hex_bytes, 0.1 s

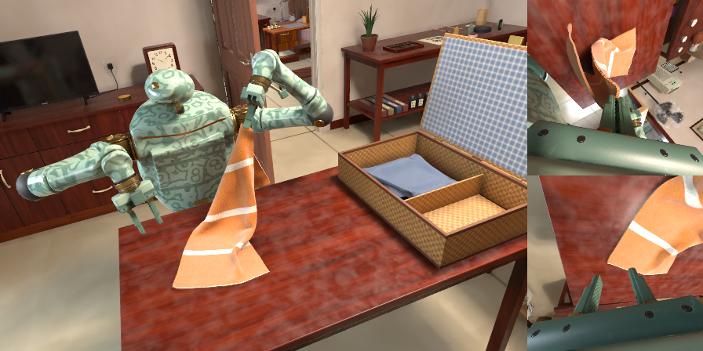R -401 638 851, 28 94 -20, 76 -9 64, 45. L -101 458 1092, -37 79 -49, -4 -54 -84, 4. Base. Camera 1596, -5 51 86, 99 10 0

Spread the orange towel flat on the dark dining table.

7B283B8478357FC8189FD87D7968198227F2862FCA800800800
